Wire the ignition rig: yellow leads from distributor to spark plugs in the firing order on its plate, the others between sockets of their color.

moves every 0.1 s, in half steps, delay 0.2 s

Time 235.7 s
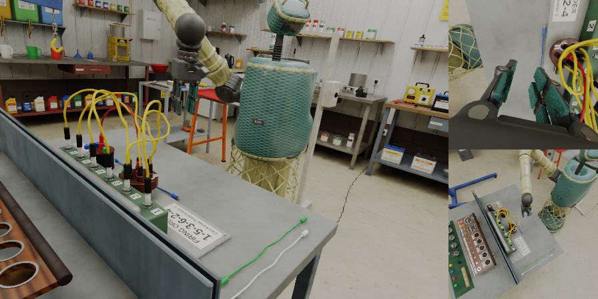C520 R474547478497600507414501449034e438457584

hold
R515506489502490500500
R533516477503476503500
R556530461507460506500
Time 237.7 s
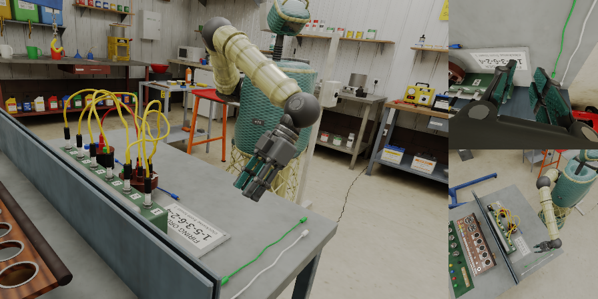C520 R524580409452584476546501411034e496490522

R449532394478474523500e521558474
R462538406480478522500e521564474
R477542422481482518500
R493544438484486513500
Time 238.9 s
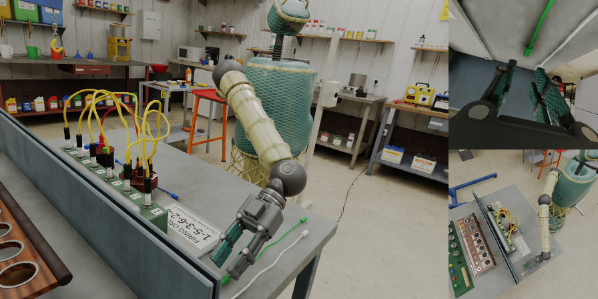C520 R513599369445558440573499432034e507522509

hold
hold
R498500501
hold
hold
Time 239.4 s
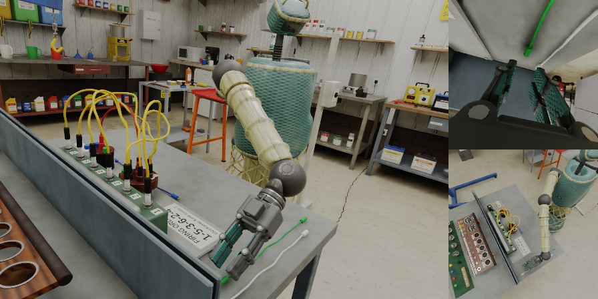C520 R513599369445558440573499432034e507522509

hold
R499512504500500502495
R498524510501500502486
R498530508
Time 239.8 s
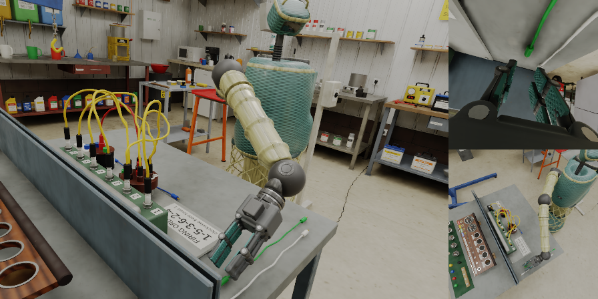C520 R513599369445558440573499432034e507521510

R500528502
R500524500e497520497
R500516500e490518498
R500508502e492510498
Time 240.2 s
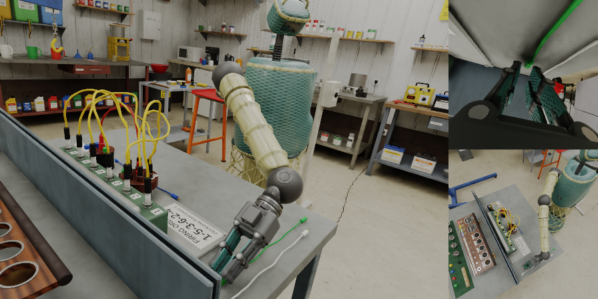C520 R512605371444558440573500432020e507524509

R500508500500500500500e498506500
R500508500500500500490e498504500
R500508500500500500490
R500508500500500498482
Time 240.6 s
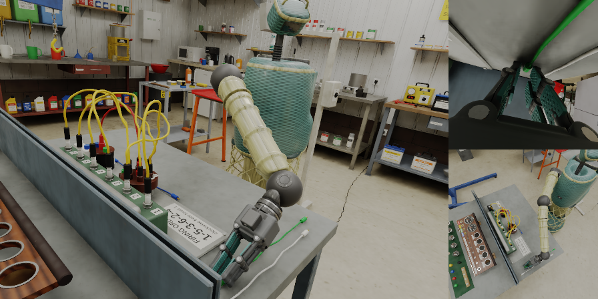C520 R512606371444557440573500432020e506525509

hold
hold
hold
hold
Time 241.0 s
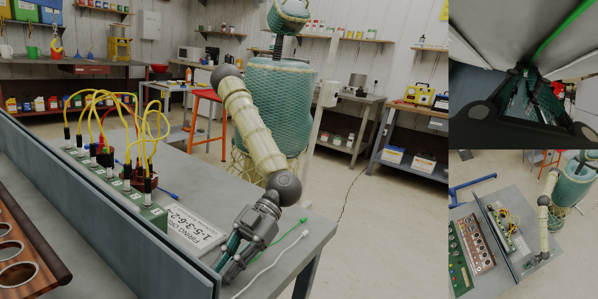C520 R512607371444557440573500432010e506525509

hold
R502506499502500499510
R502506499502500499506
R500506500500500500500
hold
R500506500
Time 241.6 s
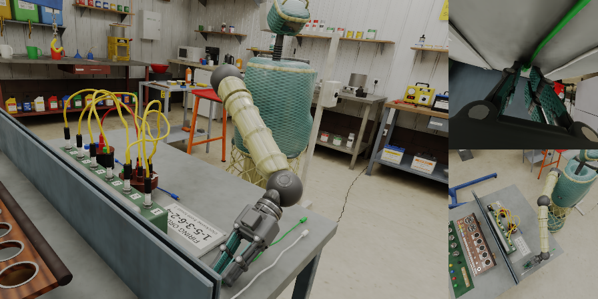C520 R512606371444557440573500432020e506526509

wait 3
R500508500
R500512500
hold
hold
R500510500502500499492
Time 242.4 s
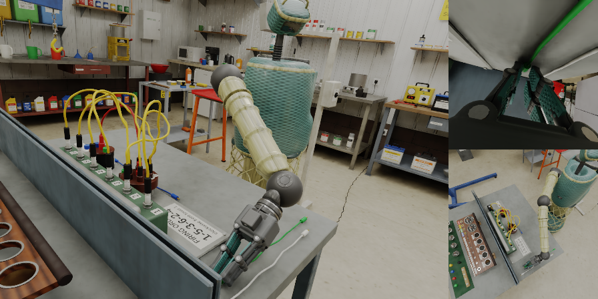C520 R512606371444557440573500432016e506526509

R500510500502500499492
R500510500500500498492
R500508500500500500495
R500508500500500500495
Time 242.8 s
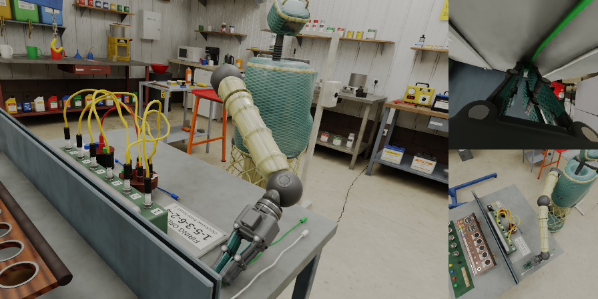C520 R512606371444557440573500432010e506526509

R500508500502500500495
hold
hold
R500494500
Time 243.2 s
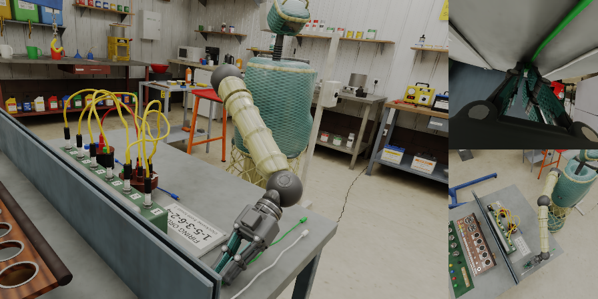C520 R512606371444557440573500432010e506526509

R498482501
R498464501
R500454502
R500468500
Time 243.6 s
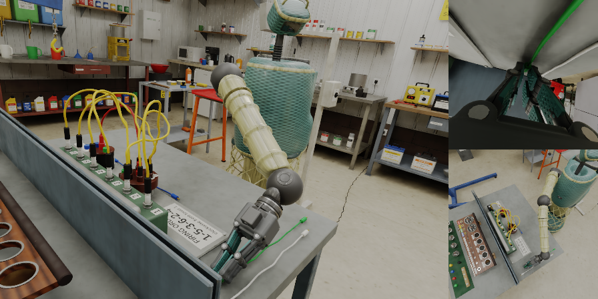C520 R512604371444557440573500432010e506524509

R502490500
hold
hold
hold
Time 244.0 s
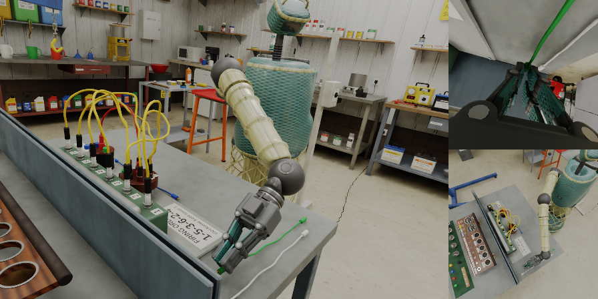C520 R512599371444557440573500432010e506520510

hold
hold
hold
R502500500
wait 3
R500488508503508497500
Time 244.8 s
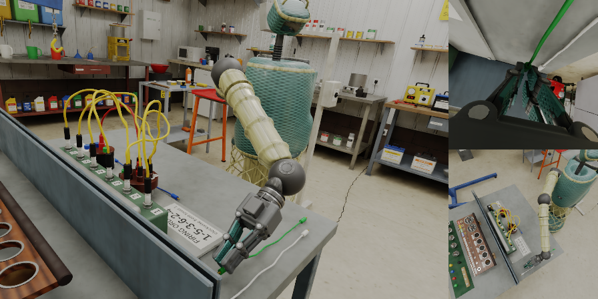C520 R512599371444557440573500432010e506520510

R503476521506520491500
R504464540509532488500e506490501
R507460560512542485500e503486503
R510470583513548481500e496472507
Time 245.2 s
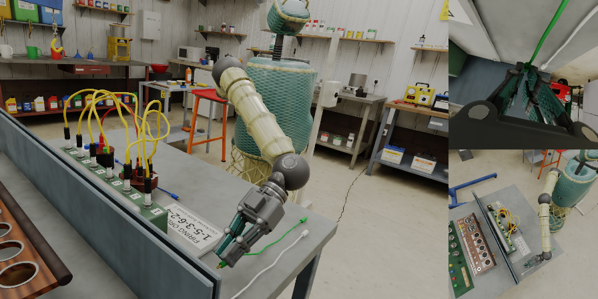C520 R513596374441561448566499425010e507519510

R513482604514550479500e484458513
R517494620512550478500e469452517
R517500628510550478500e456450520
R516504630508550477500e447452523
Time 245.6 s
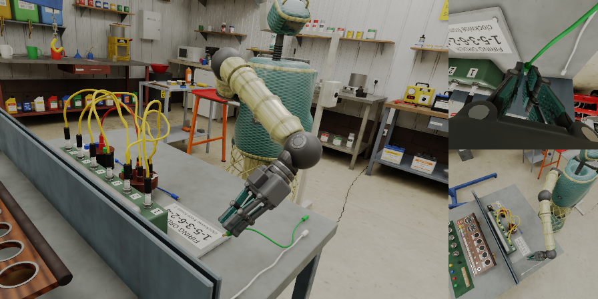C520 R515590393437574474536499407010e505512512

R516504630506550477500e437454527
R512504631504550474500e427456529
R503502627502548476500e417458535
R483502622500548475500e402462543
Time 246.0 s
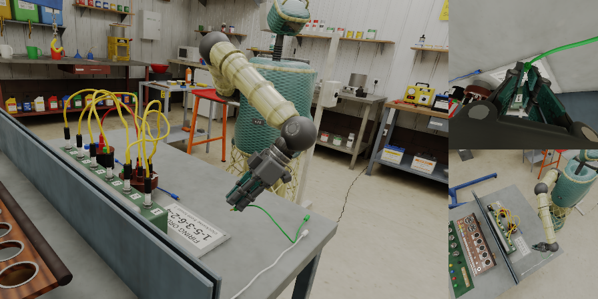C520 R519591421446584498501498400010e493501517

R464498617498550475500e390462552
R445496612496550476500e378464564
R433494609495550478500e373468575
R427494607493550478500e372470587
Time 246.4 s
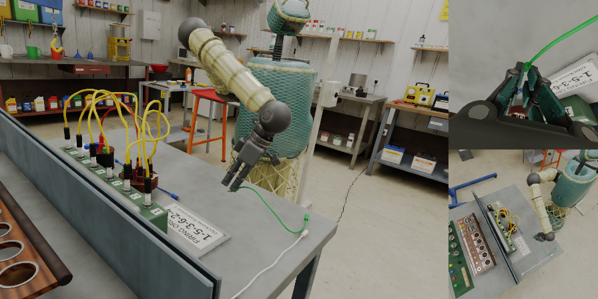C520 R515591447464592512466498406010e473491527

R426492605489548479500e373470600
R424492604487548480500e377474611
R426492605486548482500e385478619
R426492605486548484500e393480629
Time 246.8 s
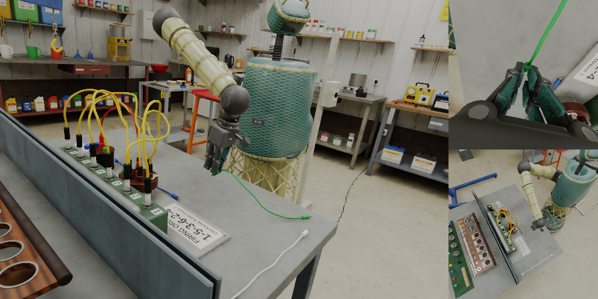C520 R500589470483598513435499424010e446483546

R424492604483548485500e401484638
R424492604483548487500e409488646
R426492605482548489500e418494652
R426492603482548491500e426500659
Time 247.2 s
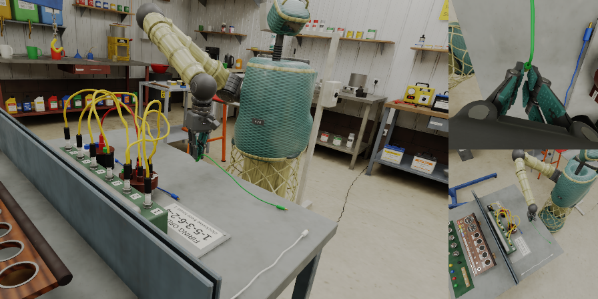C520 R483588492498600503412500452010e423479574

R425492601479548495500e438508664
R425492599478548496500e445518666
R426490588480548499500e455528660
R425484559481546501500e468530634
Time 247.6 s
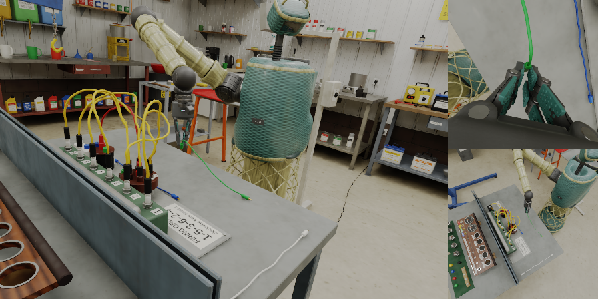C520 R467586515502599487401500486010e407479610

R425478526481546503500e483526599
R425468479480548505500e498504549
R424462441480548507500e510482501
R422458416481548512500e519464466
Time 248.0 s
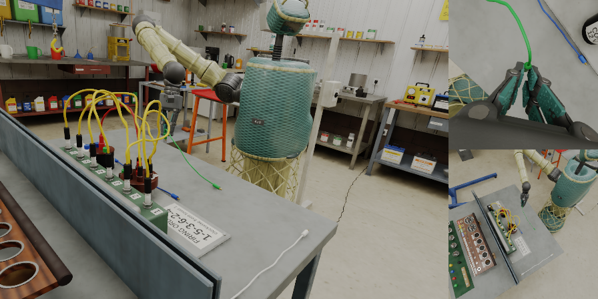C520 R451582525495596471402502521010e399486639

R424458408480546513500e526458447
R426466411481544512500e526460439
R430480420482538512500e525468436
R433498429487532511500e519482435
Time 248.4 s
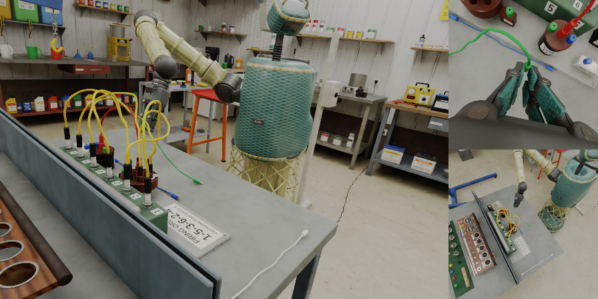C520 R434574508477590463415501553010e403480635

R437512439489526512500e514494437
R445518449491522510500e510498443
R453518457494518509500e507502450
R467514469497512505500
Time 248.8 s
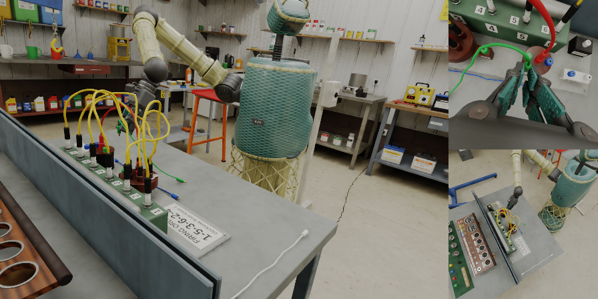C520 R420574495462585462430501571010e406476622

R480510480497506503500
R490502489497504503500
hold
hold
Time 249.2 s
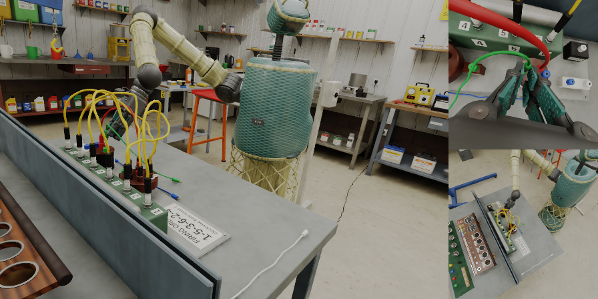C520 R413577489457582463436501577010e407477614

hold
R502510500
R502520500
R502524500
